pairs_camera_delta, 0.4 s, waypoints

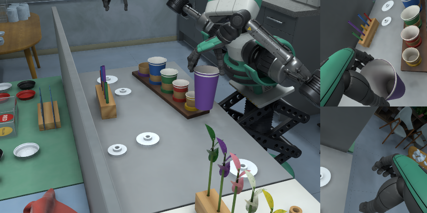R -211 -476 1678, 1 88 48, -100 -1 3, 76, tips 15 1 125, 21 92 126, 4 92 125, -12 92 122, -27 93 108. L 166 -132 1236, 0 88 47, 89 21 -40, 92, tips 15 8 124, 21 -102 125, 4 -97 125, -12 -94 122, -28 -94 107. Base. Camera 1495, 0 -88 -48

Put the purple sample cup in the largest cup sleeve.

R: position x=+0 y=+0 z=+0 grip=+1 thumb thumb_x=+0 thumb_y=+0 thumb_z=+0 index index_x=+0 index_y=+0 index_z=+0 middle middle_x=+0 middle_y=+0 middle_z=+0 ring ring_x=+0 ring_y=-1 ring_z=+0 little little_x=+0 little_y=+1 little_z=+0 | L: position x=-61 y=-102 z=+87 rotation rx=-0.1 ry=-0.6 rz=+0.0 grip=-15 thumb thumb_x=+0 thumb_y=-4 thumb_z=+2 index index_x=+0 index_y=+2 index_z=+0 middle middle_x=+0 middle_y=+2 middle_z=+0 ring ring_x=+0 ring_y=+0 ring_z=+0 little little_x=+0 little_y=+0 little_z=+0 | base forward=+0 left=+0 turn_left=+0.0
